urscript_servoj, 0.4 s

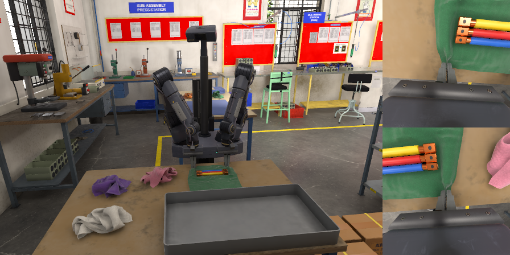R joints -12 35 7 130 -49 31 65, 322 -114 13, 0 0 -100, -1 -100 0, 3. L joints -33 39 -10 127 -28 26 50, 325 79 13, 0 0 -100, -1 -100 0, 2. Torso joints 479. Base. Camera 1583 -213 665, -95 7 -32, 8 100 -3
servoj([-0.2158, 0.6096, 0.1162, 2.2716, -0.8620, 0.5420, 1.1271]) # right
rq_move(249) # right
servoj([-0.5708, 0.6730, -0.1759, 2.2150, -0.4933, 0.4575, 0.8814]) # left
rq_move(249) # left
set_torso([0.479])
set_base([0.000, 0.000, 0.0000])

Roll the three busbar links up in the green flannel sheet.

servoj([-0.2257, 0.6187, 0.1158, 2.2683, -0.8623, 0.5398, 1.1378]) # right
rq_move(255) # right
servoj([-0.5770, 0.6832, -0.1743, 2.2104, -0.4904, 0.4546, 0.8880]) # left
rq_move(255) # left
set_base([0.000, 0.000, -0.0002])
